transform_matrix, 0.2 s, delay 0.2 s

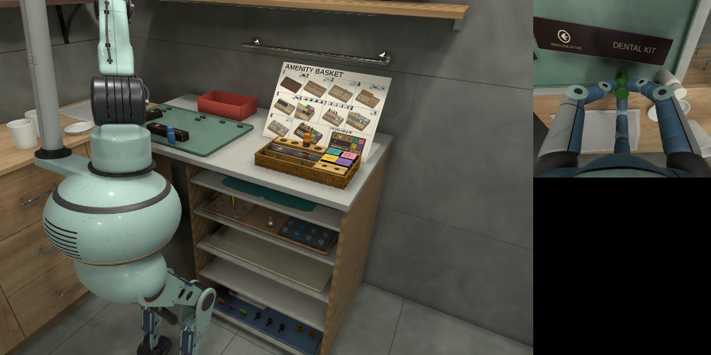R 389 474 899, 0 0 -100, -83 55 0, 16, tips 0 -17 146, 14 8 147, -14 8 146. Base. Camera -613 -718 1390, 77 40 -50, 47 -88 2
matrix: -0.554 -0.832 -0.004 0.389 -0.832 0.554 -0.003 0.474 0.005 0.002 -1.000 0.899; gripper: 0.016; thumb: 0.000 -0.017 0.146; index: 0.014 0.008 0.147; middle: -0.014 0.008 0.146
base: 0.000 0.000 0.000

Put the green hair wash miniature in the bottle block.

matrix: -0.576 -0.817 -0.005 0.390 -0.817 0.576 -0.003 0.466 0.005 0.002 -1.000 0.919; gripper: 0.001; thumb: 0.000 -0.012 0.144; index: 0.006 0.003 0.143; middle: -0.007 0.004 0.143
